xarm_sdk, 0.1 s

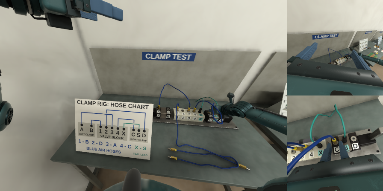R 537 -517 115, 67 -15 -73, -20 -98 1, 24. L 442 66 601, 67 -72 -18, -74 -68 -3, 110. Base. Camera 117 -8 577, 81 -7 -58, -9 -100 0
right.set_servo_cartesian([537.0, -517.2, 114.8, 178.9, -43.0, -10.9])
right.set_gripper_position(187)
left.set_servo_cartesian([441.7, 66.0, 601.4, -171.2, -79.4, -56.0])
left.set_gripper_position(850)
base.move(0.0, 0.0, 0.0)

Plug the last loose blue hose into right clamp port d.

right.set_servo_cartesian([508.2, -513.9, 144.8, 182.9, -42.6, -15.1])
left.set_servo_cartesian([441.4, 66.1, 601.6, -171.1, -79.4, -56.1])
base.move(0.1, -0.1, 0.0)
